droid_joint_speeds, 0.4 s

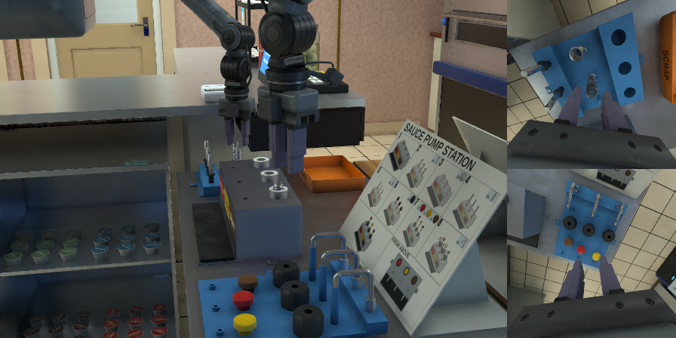R joints 97 68 -110 111 -77 -2 -77, 415 -384 274, 0 0 -100, 49 -87 0, 29. L joints 84 52 -121 97 -54 -8 14, 428 334 120, 0 0 -100, 86 -51 0, 36. Torso joints 580. Base. Camera 217 -1286 561, 15 94 -31, 99 -16 -2

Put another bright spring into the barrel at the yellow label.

[0.00, 0.00, 0.00, 0.00, 0.00, 0.00, 0.00, 0.69, -0.12, -0.06, -0.01, -0.12, 0.10, -0.01, -0.05, 0.62, 0.000, 0.000, 0.000, 0.000]
